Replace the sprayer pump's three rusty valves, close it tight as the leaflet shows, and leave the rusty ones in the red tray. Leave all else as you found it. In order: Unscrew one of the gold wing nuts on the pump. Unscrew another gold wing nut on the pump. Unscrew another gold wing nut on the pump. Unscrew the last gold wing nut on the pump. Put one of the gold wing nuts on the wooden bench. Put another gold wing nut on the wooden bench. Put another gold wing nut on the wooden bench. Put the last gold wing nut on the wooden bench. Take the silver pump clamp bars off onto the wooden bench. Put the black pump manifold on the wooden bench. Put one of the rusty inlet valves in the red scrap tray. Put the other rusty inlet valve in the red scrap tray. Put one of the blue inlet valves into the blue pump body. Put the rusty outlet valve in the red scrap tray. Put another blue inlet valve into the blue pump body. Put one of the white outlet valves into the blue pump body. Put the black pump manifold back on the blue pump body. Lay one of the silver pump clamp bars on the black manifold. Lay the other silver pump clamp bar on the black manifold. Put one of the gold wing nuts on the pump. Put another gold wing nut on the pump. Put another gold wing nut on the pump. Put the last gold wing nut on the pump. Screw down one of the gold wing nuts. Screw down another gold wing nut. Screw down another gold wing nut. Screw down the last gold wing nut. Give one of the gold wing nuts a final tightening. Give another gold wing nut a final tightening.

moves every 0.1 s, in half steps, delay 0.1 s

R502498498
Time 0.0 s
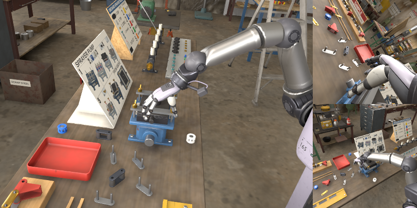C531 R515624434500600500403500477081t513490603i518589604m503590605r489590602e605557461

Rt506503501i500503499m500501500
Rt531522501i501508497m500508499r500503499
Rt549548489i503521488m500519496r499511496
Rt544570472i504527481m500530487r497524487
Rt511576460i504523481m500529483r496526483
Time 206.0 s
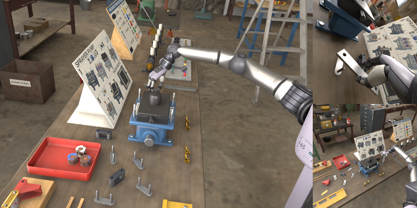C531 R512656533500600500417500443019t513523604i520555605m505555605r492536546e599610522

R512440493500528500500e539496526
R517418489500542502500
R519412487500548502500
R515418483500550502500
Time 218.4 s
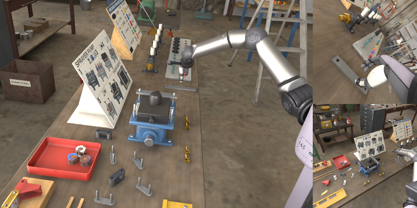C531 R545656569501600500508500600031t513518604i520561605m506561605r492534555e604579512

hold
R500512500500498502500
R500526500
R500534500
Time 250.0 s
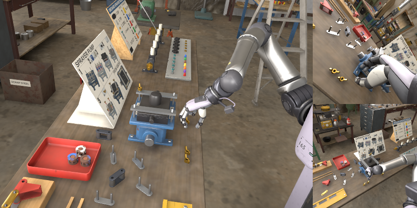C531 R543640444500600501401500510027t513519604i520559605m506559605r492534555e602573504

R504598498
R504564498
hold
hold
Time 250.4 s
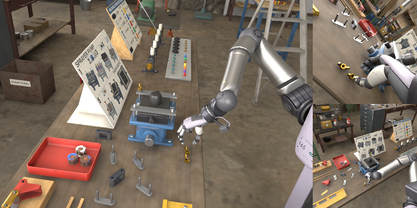C531 R543657443500600500400500510027t513519604i520559605m506559605r492534555e595577502

hold
hold
R502516500500488500500
R502534500500480500500
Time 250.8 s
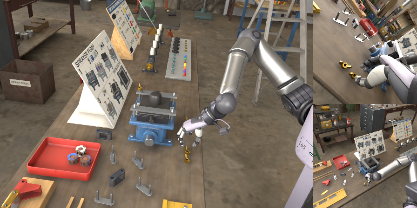C531 R543658443500600500400500509027t513519604i520559605m506559605r492534555e595578502

R502546500500480500500
R502548500500486500500t500504500i500496500m500497500
R502536498i500495500m500496500
R502522498t500504500i500495500m500496501
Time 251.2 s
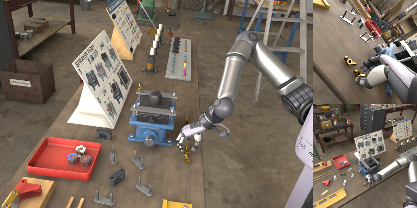C531 R543665444500600500400500500024t513521604i520557605m506558605r492534555e593581503

Rt499504500i500495500m500496500
Ri500495500m500496500
Rt500503500i500494500m500495500
Rt500504500i500494500m500495500
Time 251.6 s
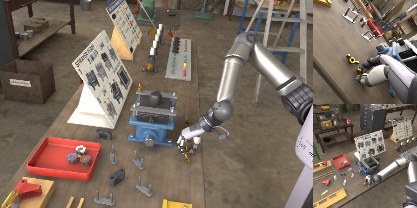C531 R543667444500600500400500499014t512525604i520551606m506553605r492534555e592582503

Rt500504500i499494500m500495500
Rt500502499i499498499m500499499
Rt501509497i498496498m499497498r500500499
Rt502516495i498493497m499494497r500500497
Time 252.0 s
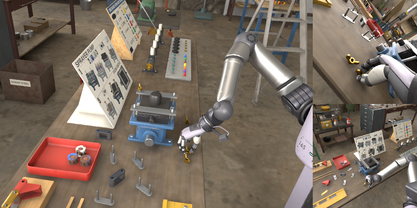C531 R543667444500600500400500499011t512525605i520548606m506550605r492534555e592582503

Rt502515495
Rt501511497i499494498m500495498
Rt501510497r500500498
Rr500500498
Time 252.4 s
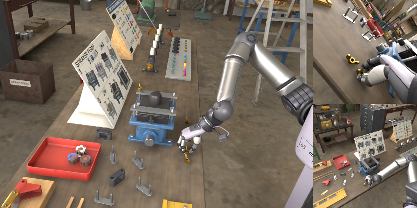C531 R543667444500600500400500499009t512528604i520548606m505550605r492534552e592582503

Rr500500498
hold
Rt501511496i499493497r500500498
Rt501512496
R500492498m500494497r500501498
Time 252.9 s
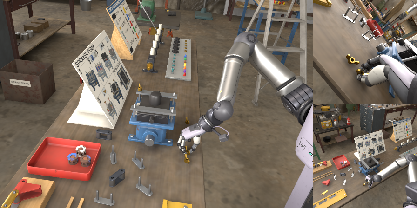C531 R543667444500600500400500499009t512527604i520548606m505550605r492534550e592582503

R500456498t502513496
R500414498r500501499
R502380498r500501499e553462522
R504364498t502514495e557464523
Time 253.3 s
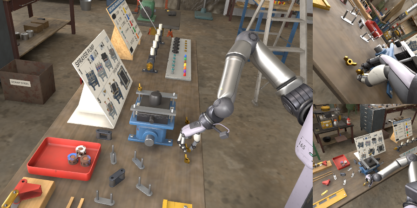C531 R543662444500600500400500499009t512528604i520547605m506550605r492535548e594580503

R502360498e555468521
R502358498t502515495i498493497m499493497r500501499e549472516
R498360498i498492497e531492519
R490368502e511510521
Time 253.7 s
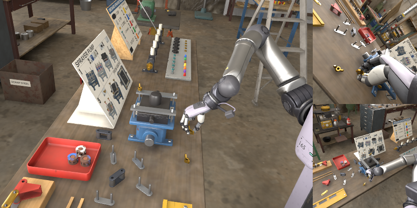C531 R543641444500600500400500499008t512528604i521548605m506550605r492536547e603574507

R461398512500502500500e492516510
R427432525500504500500e478512493
R392464533500508500500e467508478
R372484538500508500500e456510466
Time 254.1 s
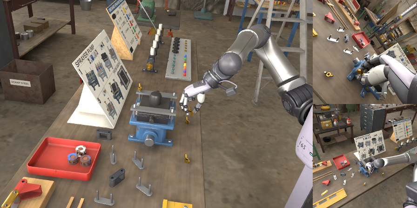C531 R538623445500600500400500500008t512528604i520548605m505550605r492537546e604576509

R360494542500508500500e450506454
R356498545502510500500e444510445
R354498547502510502500
R358500545502510502500
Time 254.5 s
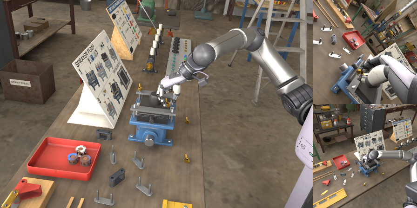C531 R517621452501600500400501504008t512528604i520548605m505550605r492537546e596577502

R374510538500508504500
R396520531
R431528521500504504500
R463528510
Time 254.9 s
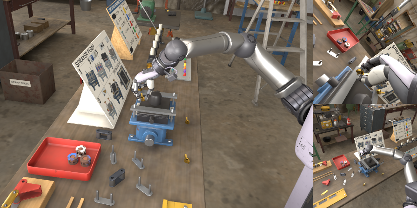C531 R497623458501600500400501509008t512528604i520548605m505550605r492537546e587581492

R486520503
R498510500
hold
hold
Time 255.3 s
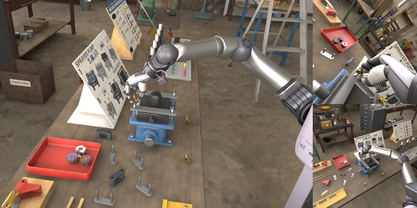C531 R492626460500600500400500510008t512528604i520548605m505550605r492537546e584583490

hold
hold
R504504498
R504508498
R504514498
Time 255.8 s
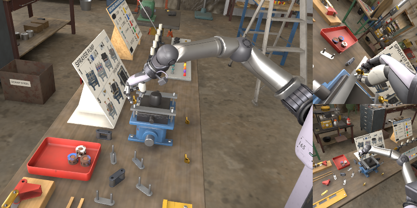C531 R492627460500600500400500510008t512528604i520548605m505550605r492537546e584583490

R502514498t502511497i498494498m500495498
R502512498t501504499i499498499m500498499
Rt500499500i500501500m500501500
R502502498t500498500i500502500m500502500
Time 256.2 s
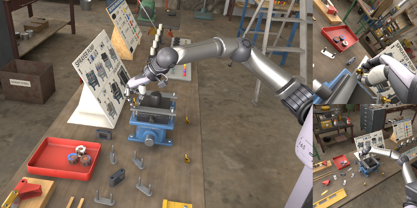C531 R492629460500600500400500510009t512527604i520548605m505550605r492537546e584584491

Rt500497500i500503500m500504500
Rt500496500i500504500m500505500
Rt500493500i500510500m500507500r500499504
Rt500496500i500508500r500497505
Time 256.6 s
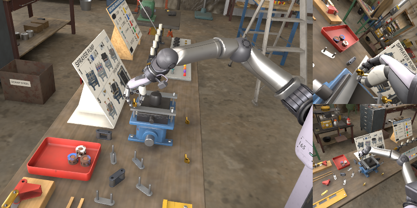C531 R492630460500600500401500510016t512524604i520551605m505553605r492537546e584584491

Rt501497500r500498506
Rr500499505
Rr500500504
R502484498
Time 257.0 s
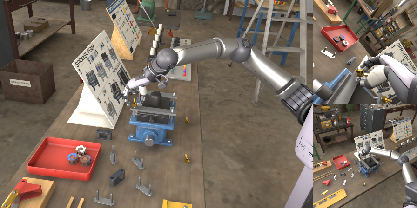C531 R492630460500600500400500510027t512520604i520559605m505559605r492534553e584584491

R504460498
R521446489
R547450474e523474515
R578466456e537468528
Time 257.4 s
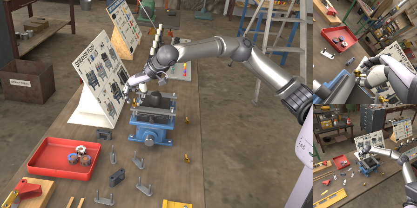C531 R493626460500600500401500510027t513519604i520559605m505559605r492534555e584583490

R603482445e544464534
R617490437e549462532
R623496434e547462528
R625498432e545464520
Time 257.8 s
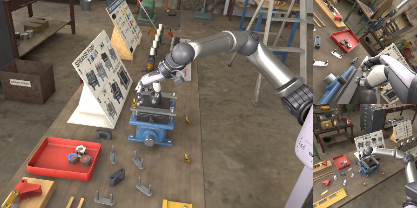C531 R506622452499600500400499510027t513519604i520559605m505559605r492534555e591577495

R625500432500500498500e541466514
R625500432e538468506
R625500434e534468500
R611514441e526474493
